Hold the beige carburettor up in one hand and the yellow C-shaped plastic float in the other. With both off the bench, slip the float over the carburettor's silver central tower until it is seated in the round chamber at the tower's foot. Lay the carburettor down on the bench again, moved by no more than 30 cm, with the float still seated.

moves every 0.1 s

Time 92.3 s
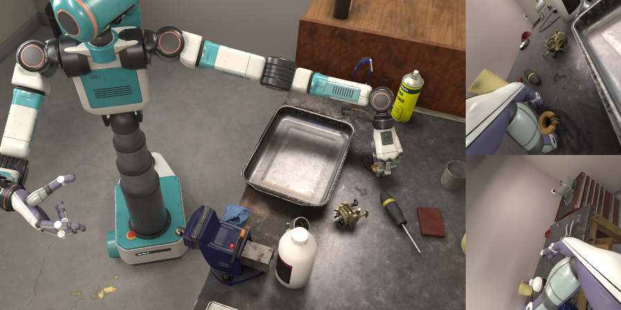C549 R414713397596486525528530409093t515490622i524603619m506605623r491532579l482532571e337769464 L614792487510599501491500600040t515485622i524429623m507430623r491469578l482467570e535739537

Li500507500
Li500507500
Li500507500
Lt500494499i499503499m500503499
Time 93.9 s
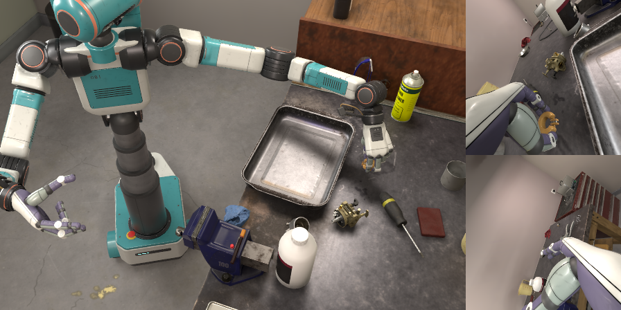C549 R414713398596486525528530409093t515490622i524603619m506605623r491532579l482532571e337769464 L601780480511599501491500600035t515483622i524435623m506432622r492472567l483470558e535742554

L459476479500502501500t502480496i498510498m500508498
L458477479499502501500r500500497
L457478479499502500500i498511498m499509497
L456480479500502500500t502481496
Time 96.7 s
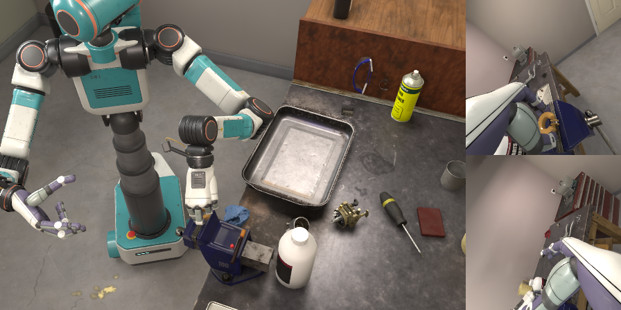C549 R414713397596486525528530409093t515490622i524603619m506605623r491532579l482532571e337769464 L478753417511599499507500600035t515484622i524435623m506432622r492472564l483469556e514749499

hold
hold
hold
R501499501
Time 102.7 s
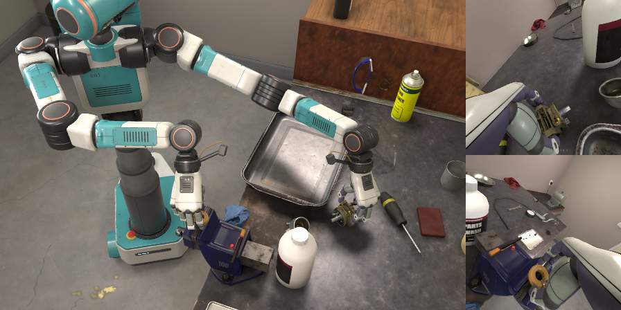C549 R478757418510599499492500400040t516517622i524572623m506572623r491532578l482532570e393713457 L582785441478597505458486590055t515490622i524419623m506420623r491468578l482468570e528743520

Rt499503500i500495500m500495500 Lt500496500i500498500m500505500
Rt500500499i500499500m500495500 Lt500501500m500505500
Rt500502500i500499500m500499500 Lt500497500i500503500m500501500
Rt501510498i499496499m500498499r500499498l501500499 Lt500489499i500508500m500504499r501501497l501501499
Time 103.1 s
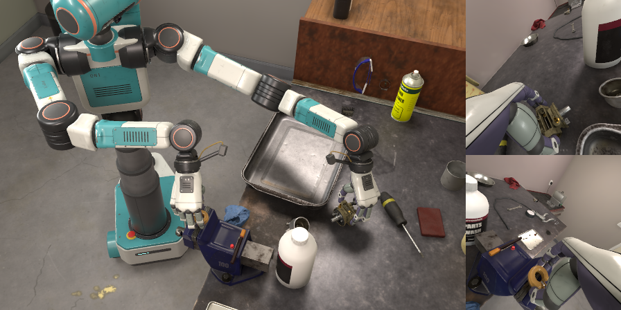C549 R478757418510599499492500400038t515516622i524571623m506569623r491532578l482532570e393713457 L582785441478597505458486590054t516490622i524418623m506422623r491468578l482468570e528743520

Rt501517497i499492499m500495498r500499496l501499497 Lt500481497i499511500m500507498r501501496l501501496
Rt501515497l502499496 Lt500480497m500509498l502501496
Rt501515497i499491499m500493498r500499496l502499496 Lt501480496i499511499m499510498r500501496l502500496
Rr500499496l502500496 Lr500501496l502500496
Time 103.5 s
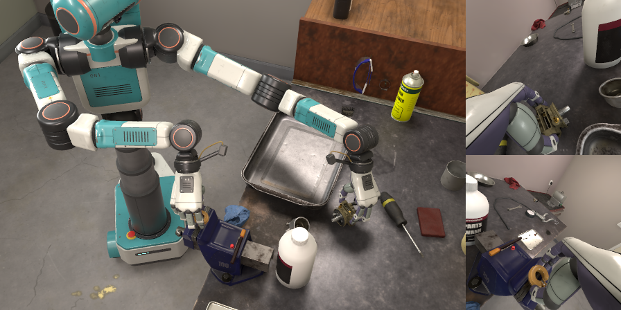C549 R478757418510599499492500400036t515519622i524570623m506569623r491530575l483531566e393713457 L582785441478597505458486590051t515487622i524419623m506423623r492470574l483469565e528743520

Ri499491498m500492498r500499496l502500496 Lr500501496l501501496
Rt501516497r500499496l501499496 Lr500501496l501501496
Ri499491498r500499496l501499496 Lr500501496l500501496
R499499501t501517496r500499496l500500497
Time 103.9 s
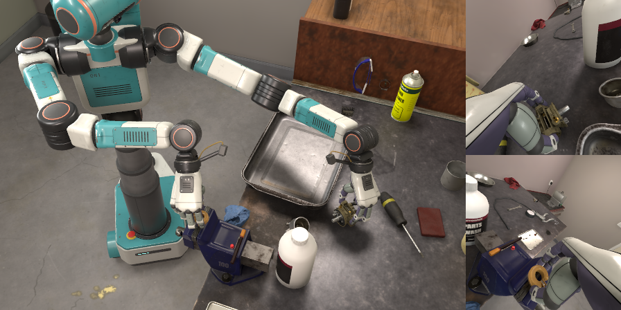C549 R478757418510599499492500400035t515519622i524569623m507569623r492529570l484530561e393713457 L582785441478597505458486590050t515486622i524419623m506423623r492471570l484470560e528743520

Rm499493497r500499496l500500498 Lr500501496l500500498
Rr500499496l500500498 Lr500501496l500499498
Rt502518496i499491498m499492497r500500496l500501498
Rr500500496 Lr500500497
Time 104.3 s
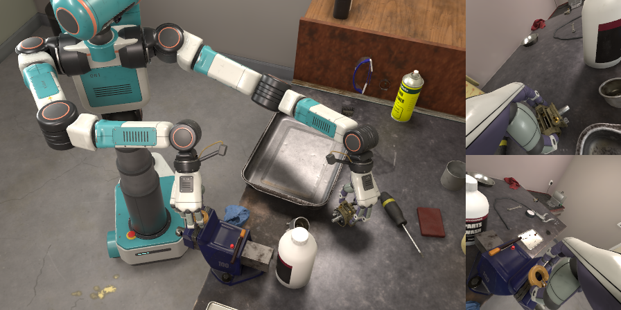C549 R478757418510599499492500400035t515519622i524569623m506569623r492528566l483531557e393713457 L582785441478597505458486590050t515486622i524419623m506423623r492472566l483469557e528743520

Ri499490498
R502493501t502519495r500500497 L498493504
R506482502 L494482511m501510498r500499497
R509475503501501497500t502520495m500492497 L490471518497499501500
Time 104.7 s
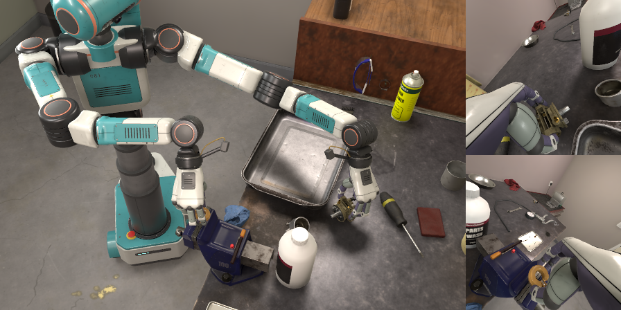C549 R480752418511599500492500400035t515519622i524570623m506569623r492528565l483531557e394711458 L580780444478598504458487590050t515487622i524419623m506423623r492471565l483469557e530743524

R510475503503501491500i498489498m500491497 L485464522493499503500
R511478502505501487500 L481461523490498504500
R512481502506500486500e494488499 L477462521489498504500
R513484503505500486500e494487499 L473464518488499505500e503500543
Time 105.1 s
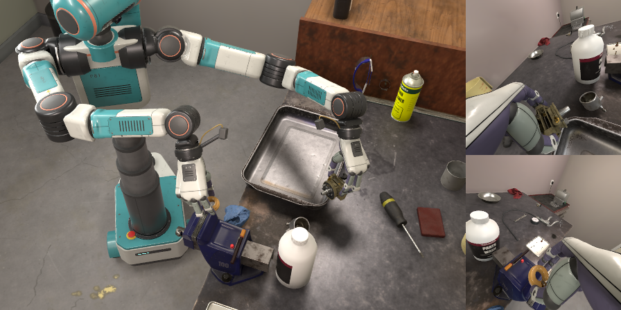C549 R486743419529596507492509401035t515519622i524570623m506569623r492528564l483531557e394707458 L571765453474596490456498590050t515487622i524419623m507423623r492471564l483469556e534742545

R513487502505501487500e495492499 L470467514487499506500e497512532
R514490502506501487500e497495499 L468470512487498506500e493522524
R516492502506500485500e498497498 L464473508486498507500
R518492503506500484500e496500498 L460474504484498507500
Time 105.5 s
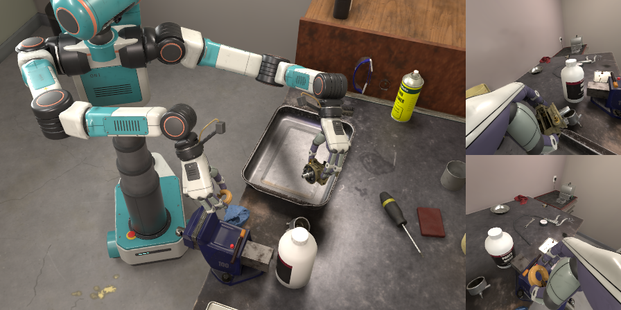C549 R494739420548586514494520402035t515519622i524570623m506569623r492528564l483531557e392704458 L556752456466589469453512588050t515487622i524419623m507423623r492471564l483469556e532751556

R519494504506501484500e499505498 L458479498483497507500
R519496505507501484500e498503499 L458484493483497508500
R520498505507501484500 L462490484483497508500t502482496i498512499
R520500504506501484500 L466497477483497507500
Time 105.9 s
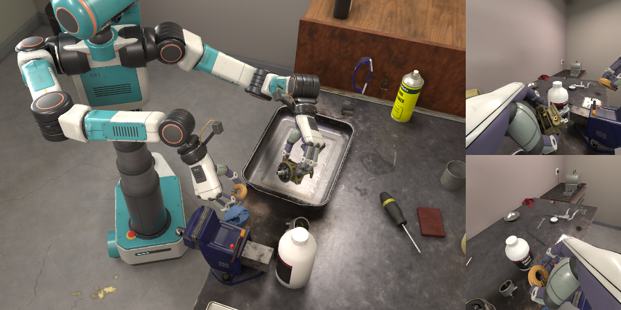C549 R503737422567571522498531405035t515519622i524570623m506569623r492528564l483531557e392706458 L538746450460574446447529580050t515487622i524420623m507423623r492471564l483469556e524766557

R519501504506500485500 L471499473483498507500
R516501505505500486500e501507498 L477502472485498506500
R514502504504500490500e501502501 L484503473489498504500
R512502504503500493500 L490503476493499503500
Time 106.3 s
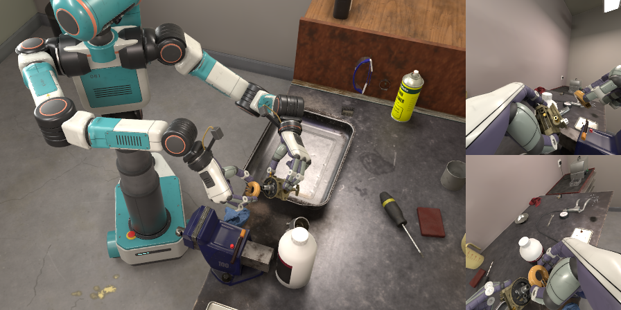C549 R511737424579556526504537407035t515519622i524570623m506569623r492528564l483531557e392710457 L529747437457559432442539572050t515487622i523420623m507423623r492471564l483469556e516778551

R508500504 L495500486496500502500
L498501496
R499499500 L499499500499500500500
hold
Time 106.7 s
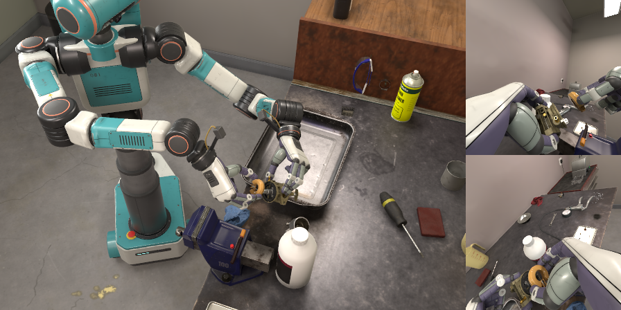C549 R513737425580554527505538408035t515519622i524570623m506569623r492528564l483531557e394711458 L529747435456557431442540570050t515487622i523420623m507423623r492471564l483469556e514778548

L499499499
hold
R500500500501500499500
R501503500503497496500
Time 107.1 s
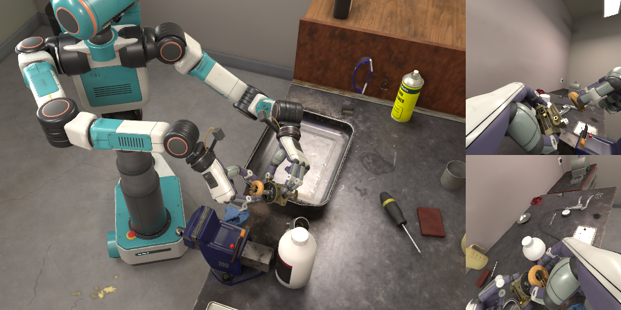C549 R512738424580553528506539408035t515519622i524570623m506569623r492528564l483531557e394711458 L529747434456557431442540571050t515487622i523420623m507423623r492471564l483469556e514778548

R502506500504495494500
R503506500505494493500
R504506501505494493500e499512499
R503506500505495493500e499510499
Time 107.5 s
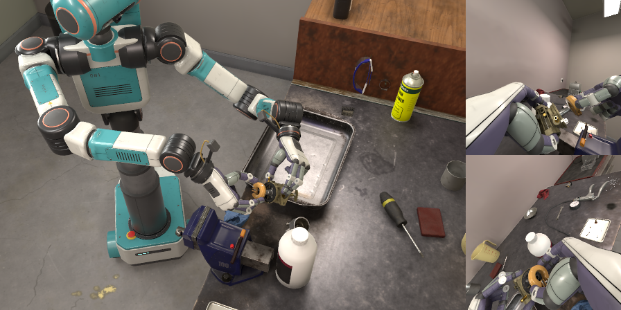C549 R514740425582542538518544412035t515519622i524570623m506569623r492528564l483531557e393717457 L529747435456557431442540570050t515487622i523420623m507423623r492471564l483469556e514779548

R503505500505496494500e501510500
R504506501 L499499500
R506504504501499499500
R506503504
